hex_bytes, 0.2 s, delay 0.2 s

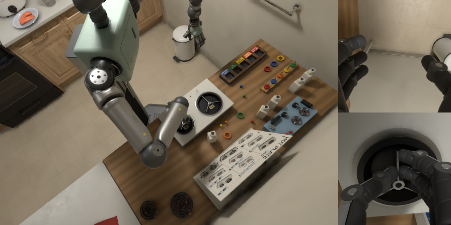R -77 1113 423, 3 100 6, 77 -6 64, 0, tips 0 -4 143, 23 13 146, 0 12 146, -23 23 147. L 36 1019 945, 0 100 0, -65 0 76, 73, tips 0 46 145, 23 -45 147, 0 -45 147, -23 -45 147. Base. Camera 1204, -12 91 40, 99 13 0

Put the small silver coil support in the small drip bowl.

80380E825800800800FFC8008008008008008008008008008008008007F7802804800800800693800800800800800800800800800800800800800800800
